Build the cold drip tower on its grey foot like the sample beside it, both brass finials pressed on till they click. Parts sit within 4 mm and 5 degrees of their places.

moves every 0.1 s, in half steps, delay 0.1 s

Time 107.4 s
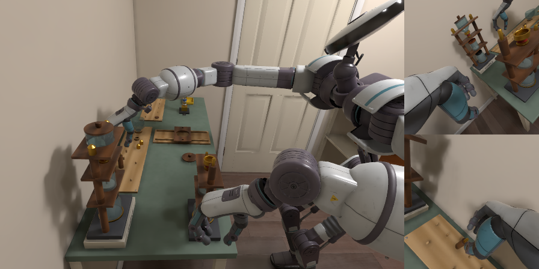C529 R424642469500600500405500470032t522532653i534584654m509584654e531583558 L518623347500600499598500482028t521466653i534419654m509418655e650574302

hold
hold
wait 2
R500520500
R502540502502500500500
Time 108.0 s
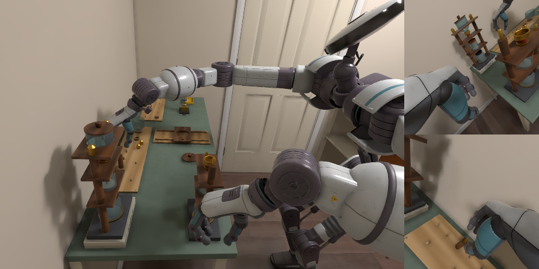C529 R424642469500600500405499470032t522532653i534584654m509584654e531583559 L518623347500600499598500482028t521466653i534419654m509418655e650574302

R502554502e501518496
R500548500
R500540498
R502532500i500499500m500499500
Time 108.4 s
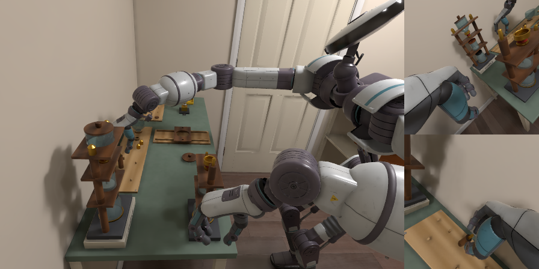C529 R424651470499600501405500470032t522532653i534584654m509584654e532587558 L518623347500600499598500482028t521466653i534419654m509418655e650574302

R500522500t500503500i500495500m500495500
R500514502
R500508500t500503500i500495500m501495500
Rt499503500i500495500m501495500
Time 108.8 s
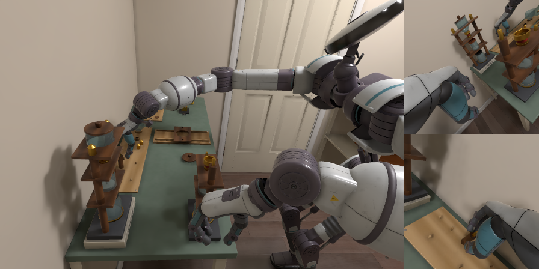C529 R424656470500600501405500470026t522534653i534580655m509580654e532590557 L518623347500600499598500482028t521466653i534419654m509418655e650574302

Ri500495500m500495500
Rt500503501i500495500m500495500
Rt500503501i500495500m500495500
Rt500504500i500495500m500499500
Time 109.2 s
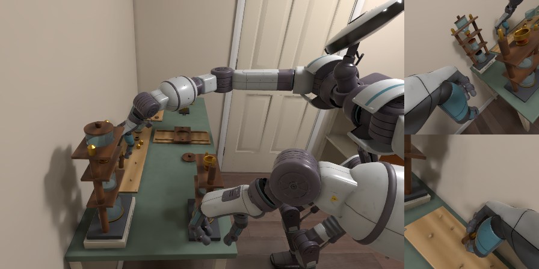C529 R424656470499600501405500470017t521537653i534574655m509574655e532590557 L518623347500600499598500482028t521466653i534419654m509418655e650574302

Rt500502500i500499500m500499500
Rt501507498i499498499m499497499
R500500500t501510497i499497498m499495498
R500492500
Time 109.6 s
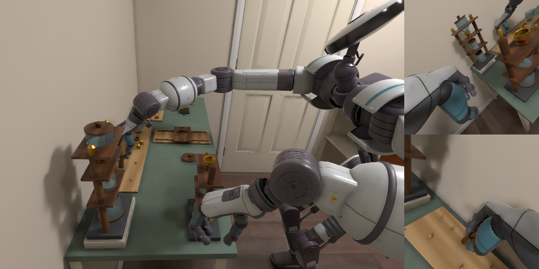C529 R424656470499600501405500470014t521538654i534572655m509573655e532590557 L518623347500600499598500482028t521466653i534419654m509418655e650574302

R500482500i499495499m500494498
R502468500
R506458497
R520444488500498498500e501468510
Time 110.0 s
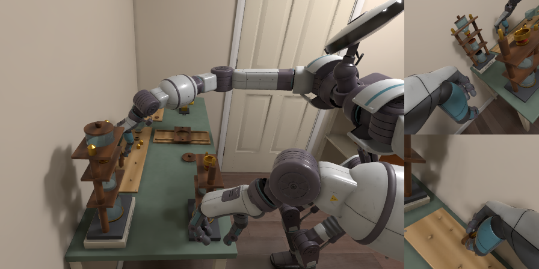C529 R424653470499600500405500470013t522539653i534572655m509572655e532589558 L518623347500600499598500482028t521466653i534419654m509418655e650574302

R537434479500496498500e502462516
R552426470500492500500e503460523
R565430468500492500500t500509498e505466525
R569428466500490498500t500510498i499495498e505464523
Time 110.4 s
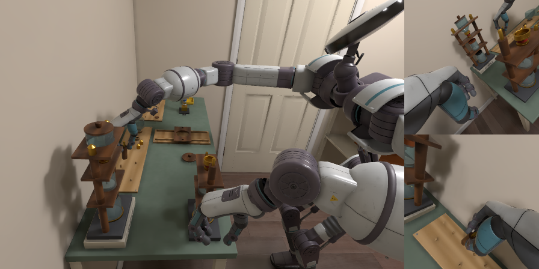C529 R431640466499600500406500467013t521539653i534572655m509572655e532582561 L518623347500600499598500482028t521466653i534419654m509418655e650574302

R571430463500490498500t500511497m500494497e504466517
R572432461500490498500t501513497i499494498m500493497e504466515
R574434459500488498500e504468513
R576438459500488498500e501468504
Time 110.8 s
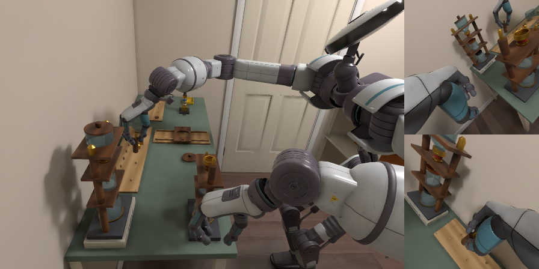C529 R445626458499600501408499461012t521539653i534571655m509572655e533575566 L518623347500600499598500482028t521466653i534419654m509418655e650574302

R578440460500488498500t501512497e503470506
R578440458500488498500e500470498
R580444458500488498500e499472494
R580444456500488498500e501472496
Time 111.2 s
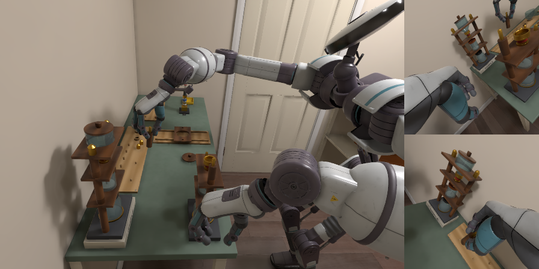C529 R461613450499600501412500453012t521539653i534571655m509572655e534568567 L518624347500600499598500482028t521466653i534419654m509418655e650574302

R582450456500488498500e499468490
R582452454500488498500
R582452454498488498500
R584460454500490498500
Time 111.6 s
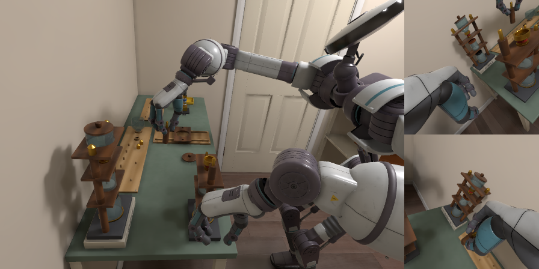C529 R478602441499600501416500446012t521539653i534571655m509572655e534562565 L518623347500600499598500482028t521466653i534419654m509418655e650574302

R586462455500490498500e497468477
R589466453500490498500t501510497i499495498
R589472451500492500500t501511497
R582482454t501512497
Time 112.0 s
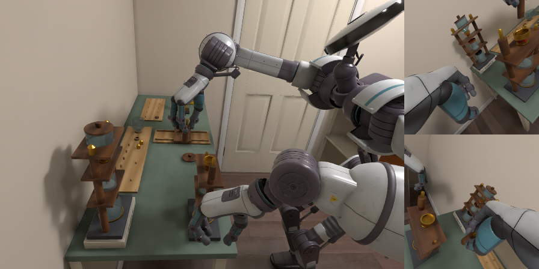C529 R496594431500600501420500440012t521539653i534571655m509572655e533557561 L518624347500600499598500482028t521466653i534419654m509418655e650574302

R574492461500498498500t501511497
R552502472500498498500t501512497i498494498e497488479
R533508482
R515508492
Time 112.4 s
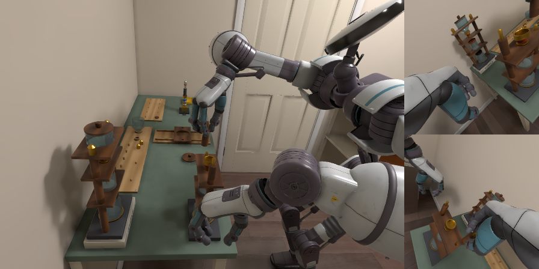C529 R511592423500600501422500438012t521539653i534571654m509572655e532554554 L518623347500600499598500482028t521466653i534419654m509418655e650574302

R506506497t500508498i499496499m499494497
hold
R500500500
hold
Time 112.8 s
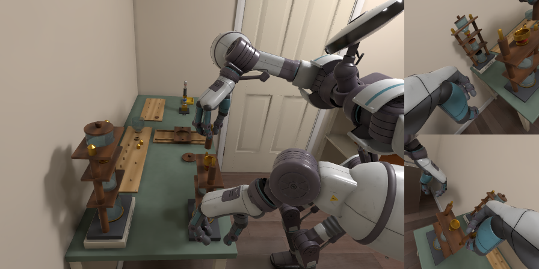C529 R514593422500600501422500438012t521539653i534572655m509572655e531553553 L518623347500600499598500482028t521466653i534419654m509418655e650574302

hold
R500500500
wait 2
R498508500499500496500
R494514499497500492500
R494516499
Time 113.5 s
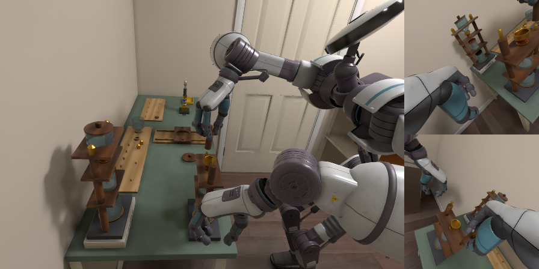C529 R513594422502600500422501438012t521539653i534572655m509572655e531554553 L518623347500600499598500482028t521466653i534419654m509418655e650574302

R498512500
R502512500
R502512500
R500518500
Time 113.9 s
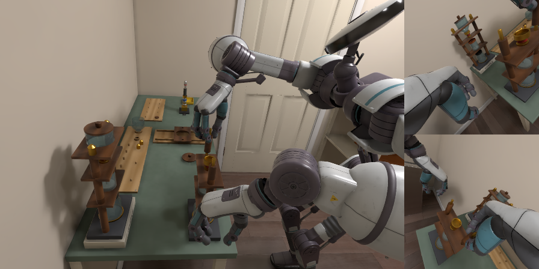C529 R513597422504600499422503438012t521539653i534572655m509572655e531557554 L518623347500600499598500482028t521466653i534419654m509418655e650574302

R500520500
R500518500500500498500
R500510500
R500506500
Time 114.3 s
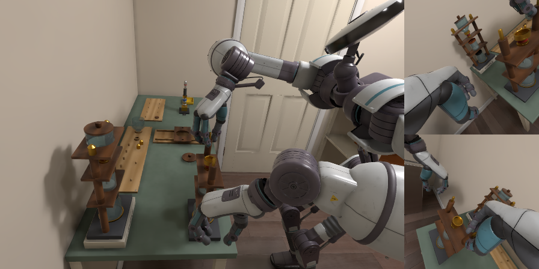C529 R513600422504600499422503438012t521539653i534572655m509572655e531559554 L518623347500600499598500482028t521466653i534419654m509418655e650574302

R500504500
hold
hold
hold
Rt500504499i500498499m500497499 L498478500i500499500
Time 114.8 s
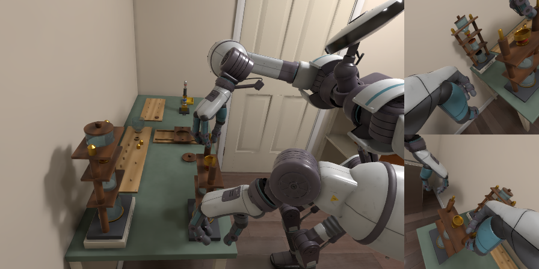C529 R513601422505600499422503438012t521539653i534572655m509572655e531560554 L518623347500600499598500482028t521466653i534419654m509418655e650574302

Rt500499500i500499500m500499500 L498454502500498500500
R500498500i500501500m500501500 L491426507500496500500
L484410512500494500500
R500498500t500500499i500502500m500502500 L473400521500494500500
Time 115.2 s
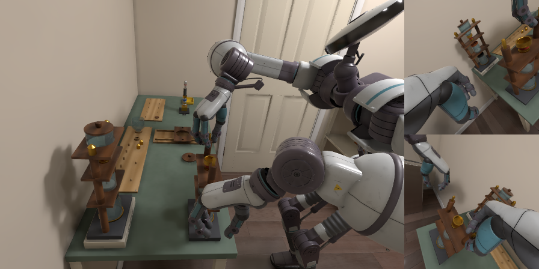C529 R513601421505600500422503438015t521537654i534572655m509573655e531560554 L518615348500600499599500483028t521466653i534418654m509418655e649573302

R500498500t500499500 L462400529500494500500
R500492500t500495500i500506500m500506500 L449406540500492500500e410492511
R500482500t500494500i500509499m500508499 L439414549500492500500e397486517
R500462500t500496500i500507500e502476498 L432426560498492500500
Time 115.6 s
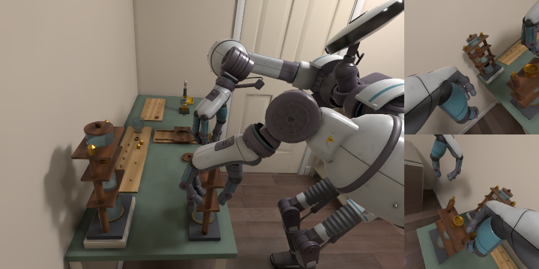C529 R513600421505600500422503438020t521535653i534575655m509576655e531559554 L510595354499600499599500488028t521466653i534418654m509418655e635573303

R500444502t501500500 L429440568498490500500
R497420506t500502500 L426450575498490500500
R496412514500504500500t500502500e510450501 L423462579500490500500
R491410535500506500500e515450522 L423470585500490502500
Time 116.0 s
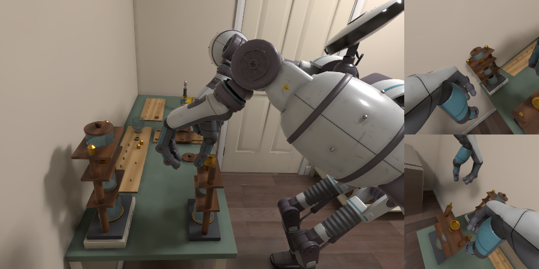C529 R513589422505600500422503438029t521533653i534583655m509582654e531553553 L496581367500600499600500495028t521466653i534418654m509418655e612569310

R486422563500508500500t500499500i500502500m500502500e520460545 L426478587500490502500
R480452590500510502500t500495500i500505500m500505500e525482574 L428484592498490500500
R476484606500512502500t500491500i500508500m500508500e527504588 L427488596498490502500
R476514610500512500500t500489500i500510500m500510500e528522592 L431494598498488502500
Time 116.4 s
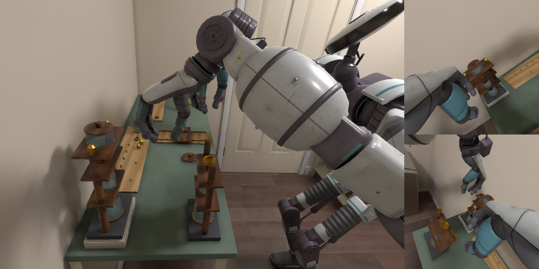C529 R510574433504600499418503442032t521532653i534585655m509585654e535545562 L480576384501600499600500502028t521466653i534418654m509418655e590566321

R476532608502512500500t500489500i500510500m500511500e531526589 L433500596500488502500
R477544602502514500500t500489500i500511500m500511500e533528585 L435500597500488502500
R479552598502514500500t500489500i500511500m500511500e536534583 L439506597500490502500
R480560594502514500500t500489500i500511500m500510500e536540579 L443512602500490502500
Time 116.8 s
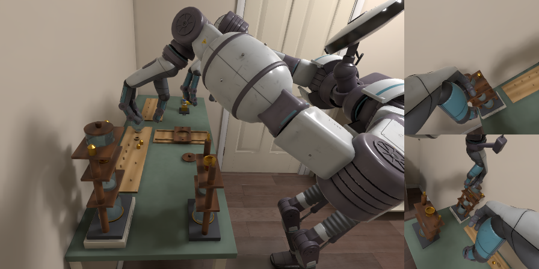C529 R505579456503600499413502450059t521518653i534598655m509598654e542550581 L466575405500600499599500511028t521466653i534418654m509418655e571562336

R480560594500514500500t500489500i500510500m500510500e541536576 L445514602500488500500
R478562592500516500500t500489500i500510500m500510500 L448514604500488502500
R480570590502516500500t500489500i500510500m500511500 L452522605500488502500
R481572586502516502500t500489500i500510500m500511500 L454524605500490502500
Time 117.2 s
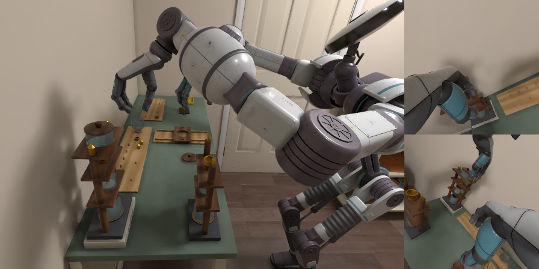C529 R501591475503600499409502459087t521504653i534612655m509612654e551558598 L454578426501600499598500519028t521466653i534418654m509418655e557560353

R481570584502514502500m500507500e548536563 L457528603500490500500e446496594
R481572586502514500500e549532559 L460532604498490502500e454494593
R483574587502516500500e549534555 L464532606500488502500e455500597
R483574585500516502500e550538551 L466538607500488502500e461510598
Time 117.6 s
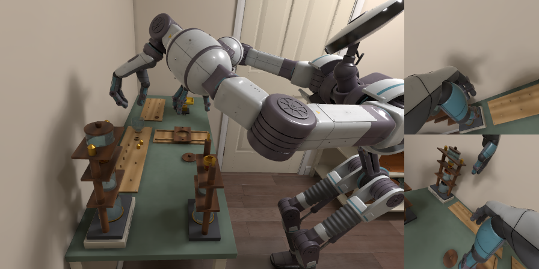C529 R497607493502600500405502469108t521493653i534622655m509622654e560566610 L445583448501600499596500527028t521466653i534418654m509418655e545560373

R483576583500514502500e550534549 L468544605500490502500e467514599
R481574582500514502500e551530545 L471548601500490502500e471512599
R481576582502514500500e549528541 L475554600500490502500e476516596
R484578581502512500500e548528536 L480560596500490502500e480522594
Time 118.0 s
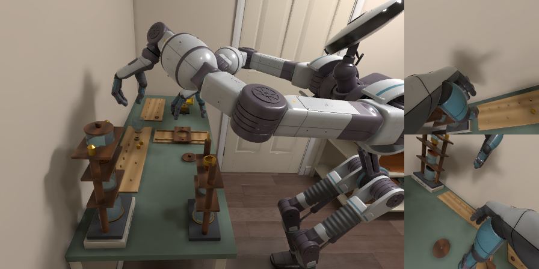C529 R494622511501600500402501480108t521493653i534622655m509622654e571574620 L439592470501600499594500534028t521466653i534418654m509418655e538562394

R484578581500512502500e548526534 L484568593500492502500e482528594
R482578580500512502500 L485576587500492502500e489534585
R482580580502510502500 L488582581500492502500e491538586
R484578581502508502500 L491588573500492500500e496540580
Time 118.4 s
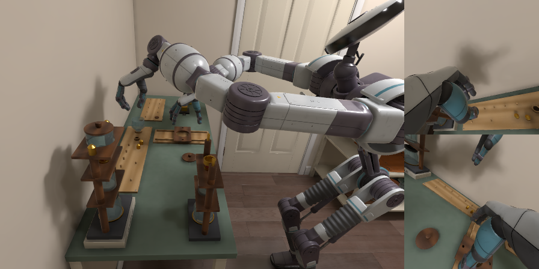C529 R490638528501600500401501489108t521493653i534622655m509622654e581579627 L435606489500600499592500540028t521466653i534418654m509418655e535567413

R484576579 L494596566500492500500e501544571
R486566565500502500500 L495600556500492502500e502550565
R487552551500502500500 L496606548500494502500e505552555
R494534531 L495610536502496502500e504552545
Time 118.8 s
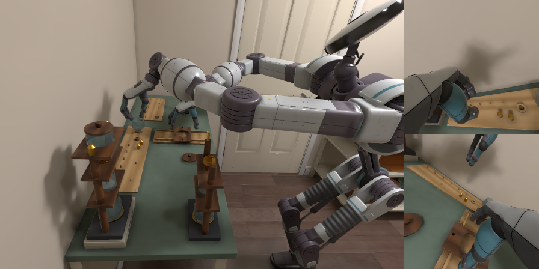C529 R487654543500600501400500492108t521493653i534622655m509622654e589583632 L434625503501600499589500546028t522466653i534418654m509418655e534576429

R496520518 L497610526
L500598518
R500504500 L498586512
L499560506
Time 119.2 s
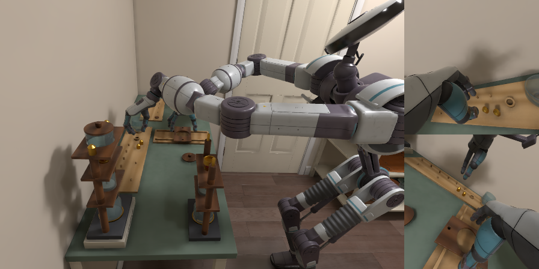C529 R486659548500600500400500493108t521493653i534622655m509622654e591584633 L433648509500600499588500547028t522466653i534418654m509418655e536587438

L500540502
L500520500500498500500
L500510500
hold
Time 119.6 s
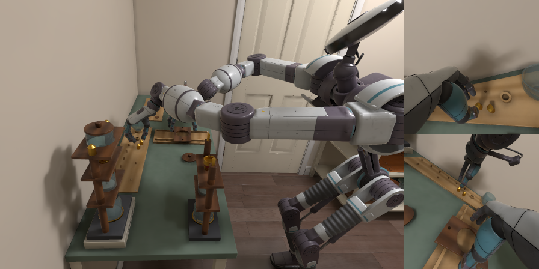C529 R486659548500600500400500493108t521493653i534622655m509622654e591584633 L433657510500600499588500548028t522466653i534418654m509418655e537593440

L500500502
hold
hold
hold
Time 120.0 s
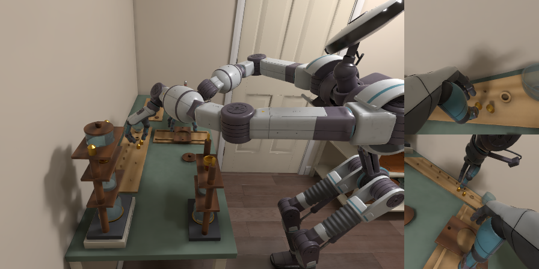C529 R486659548500600500400500493108t521493653i534622655m509622654e591584633 L433657510500600499588500548028t522466653i534418654m509418655e537593441

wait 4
R500510500 L500518500500502500500
R500520500 L500536500
R500528500 L500542500e501514510
R500526500t500501500m500498500 L500534502t500499500m500502500
R502522500t500504500i500497500m500495500 L500522502t500496500i500503500m500505500
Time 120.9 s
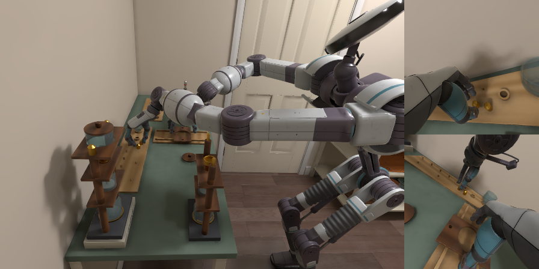C529 R486662548500600500400500493108t521493653i534622655m509622654e590585632 L433663510500600499588500547028t522466653i534418654m509418655e538595441

R500514500m500495500 L500516500t500496500m500505500
R500506500t500504500i500497500m500495500 Lt500496500i500503500m500505500
Rt500504500i500497500m500495500 L500502498t500497500i500503500m500505500
R500502500t500504500m500495500 Lt500497500i500503500m500505500
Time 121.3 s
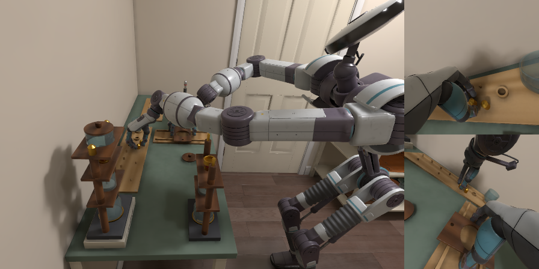C529 R486666548500600500400500493099t521498654i534619655m509617654e590586632 L433667511500600499588500547020t522462653i534420654m509423655e538597443

Rt500503500i500497500m500495500 Lt500497500i500503500m500505499
Rt500500499m500499500 Lt500496500i500504500m500505499
Rt500499500i500497500 Lt499501500m500500499
Rt500499500m500501500 Li500504501m500499500
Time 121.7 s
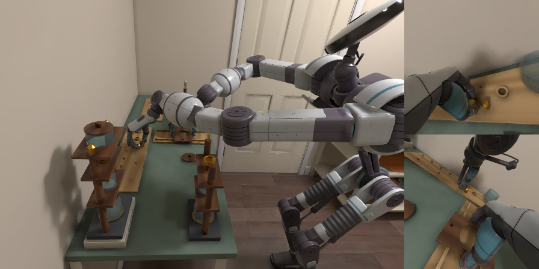C529 R486666548500600500400500493093t521500653i534615655m509613654e590586632 L433667510500600499588500547013t522460653i534424654m509428655e538597442

Ri500497499 Li500504501
Li500505500
Ri500501500 Li500507499
Rt500505501i500499501m500498500 Lt501496499i499502499m500501499
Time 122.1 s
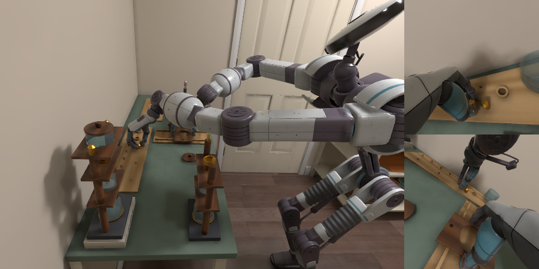C529 R486666548500600500400500493093t521499653i534612654m509614654e590586632 L433667510500600499588500547013t521461653i534429655m509427655e538597442

Rt500510501i499496501m500495500 Lt501492498i499502499m500503499
Rt500513501i499494500m500493500
Lt501494499
Lt501494499i499504499
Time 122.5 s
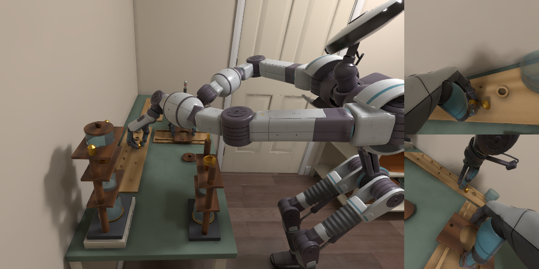C529 R486666548500600500400500493090t521502654i533612655m509612655e590586632 L433667510500600499588500547010t521460653i534430655m509428654e538597442

L500498500t501492498i499505498m500503498
L500492500
L500484500i499505498m500504499
L500470500t501492498
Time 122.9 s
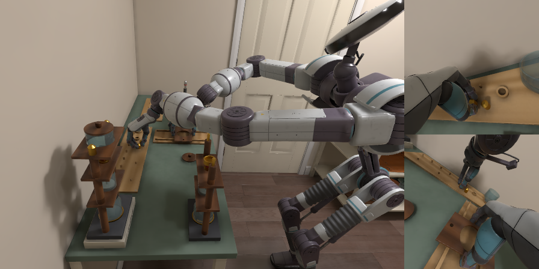C529 R486666548500600500400500493089t521502654i533612655m509612655e590586632 L433666510500600499588500547010t521459653i534430655m509428654e538597442

L500456498
L501436492500502500500
L500422484500504500500e488458466
L500406470500506500500e486448450
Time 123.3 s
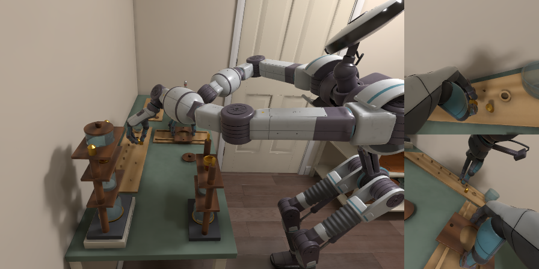C529 R486666548500600500400500493089t521502654i533612655m509612655e590586632 L433657510500600499588501547009t521459653i534430655m509429654e537593439

R502498500 L502400456500506498500t501490498i499506499m499504498e488448438
R502492500 L505398442500508498500t501491498i499505499e490450424
R500484498 L506402434500508498500t501490498i499506498
R499470490 L507408428500508498500t501489497m500505498
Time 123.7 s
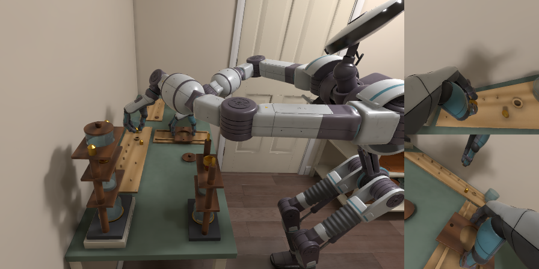C529 R486666548500600500400500493089t521502654i533612655m509612655e590586632 L433637502500600499590501543009t521459653i534431655m509429654e534582426

R503460480 L510414423500508498500
R506446467 L513418417500510498500e508460408
R510436451 L515420413500510498500e512458407
R514428435e468478484 L517424411500510500500
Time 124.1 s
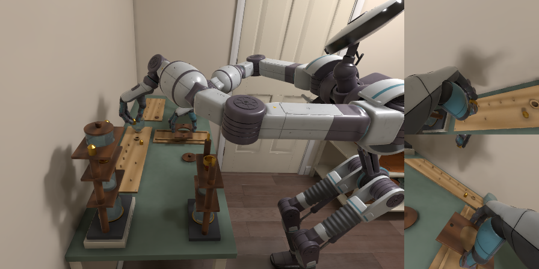C529 R487658544500600500400500493089t521502654i533612655m509612655e589584632 L435619486500600499593501537008t521458653i534431655m509429654e535574408

R516424425 L520428410500510498500t501491497
R514422421 L522430408500510498500t501490497
R517426417 L524434406500510498500t501489497
R517428417 L528438407500510498500e534476410
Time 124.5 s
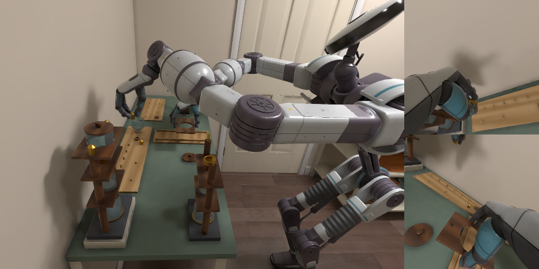C529 R489642530500600500400500493089t521502654i533612655m509612655e581581628 L439604467500600499595501530008t521459653i534431655m509429654e539568389

R517426415e443472458 L530438405500510498500m500506497e535474414
R517428415e441470454 L532440405500510500500t501490497m500505497e539478414
R519430414e440470448 L537444404500512500500t501489497m500506497e541482415
R517434411e439472444 L538448404500512498500t500491497m499505498e545484417
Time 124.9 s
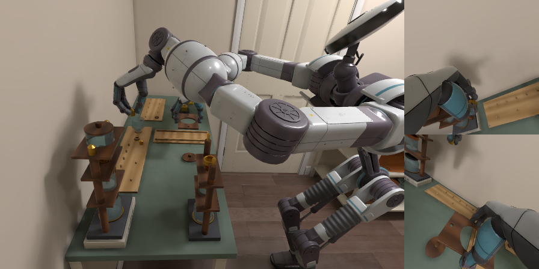C529 R493627512500600500400500493089t521502654i533612655m509612655e570576619 L445591448499600499597501523008t521459653i534431655m509429654e546563371

R517434411e438468436 L541448402500512498500t500492498i499504499m499504499e549486418
R518434410e440466434 L545452403500510498500t501491497m500505498e551490420
R518436410e440468430 L547456403500510498500t501489497i498505498e558494423
R520438408e443464424 L549458403500512498500i498506498m500506497e558494425
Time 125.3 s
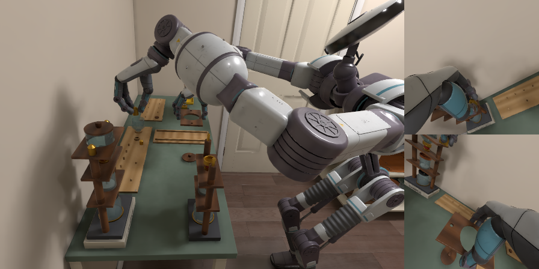C529 R497613494500600501400500493089t521502654i533612655m509612655e557569607 L454581428500600499599500515009t521459653i534431655m509429654e556561353

R520440408e446462420 L553462404500512498500e562496427
R520442406500498500500e450460417 L557464404500510500500t501491498i499505498m499505498e566500426
R518444404e453462413 L559468403500510500500t501489497e569502430
R520446404e455460410 L561474403500510498500i499505498e573504433
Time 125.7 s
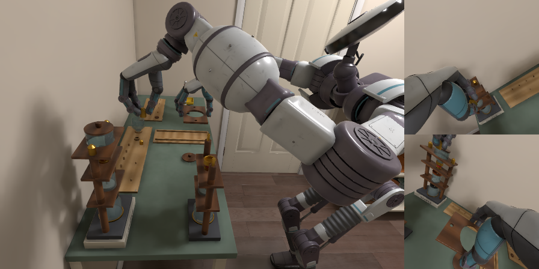C529 R500601475500600501400500493089t521502654i533612655m509612655e545562590 L464572408500600499600501507008t521459653i534431655m509429654e570560338

R520448404e460460404 L565480405500512498500e577506433
R521452402e464464403 L568490408500510498500e581510436
R521456400e468466401 L570494408500510498500e585512438
R521460398e473466396 L574504411500510498500e590516441
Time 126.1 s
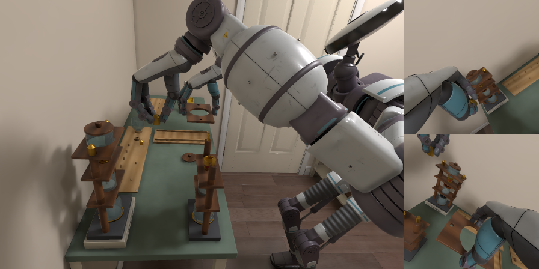C529 R504590455500600501400500492089t521502654i533612655m509612655e537554571 L478568388499600499600501499008t521458653i534431655m508429654e586562324

R521462396e479464396 L576512411500510498500e598518446
R521468396e483468393 L575526415500510498500
R524472394i501494501e487474394 L575536421500508498500
R524486392e497460399 L572550429500508500500t500491498
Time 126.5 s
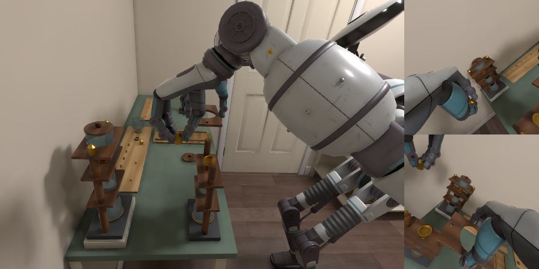C529 R509582433500600501400501493089t521502654i533612655m509612655e532547549 L493571370500600498600500492008t521458653i534431655m508429654e606565312

R521498396e507446400 L569564434502508500500t500492498i499504499m500504498
R518510408e507462414 L564576444502508498500
R516524425 L557588451500508498500t500491498m500505498
R510532453 L545598461500506498500t500492498m500504498
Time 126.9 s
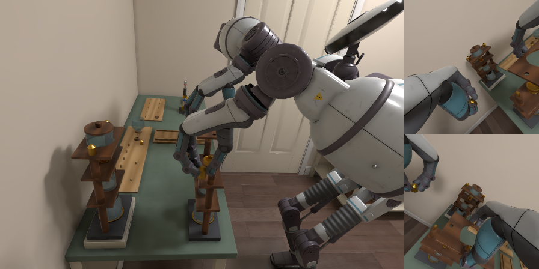C529 R513581412501600501400501493089t521502654i535612655m509612655e532538529 L508583356500600499599500486009t521459653i534431655m508429654e628570305

R503530478 L536604472500506500500
R499520494 L529608479
L522608485
R502502500 L515596490
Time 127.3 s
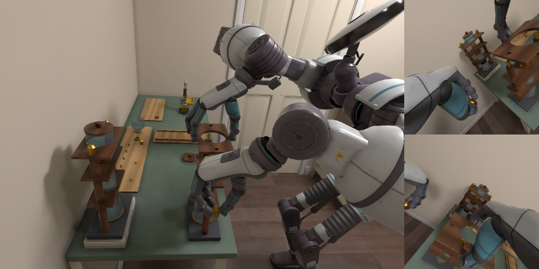C529 R514587405500600501400501493089t521502654i535612655m509612655e531541522 L516604349500600498598500482009t521459653i534431655m509429654e645573302

L509576493
L502542496t500491497m500505498
L500516500t500492498
hold
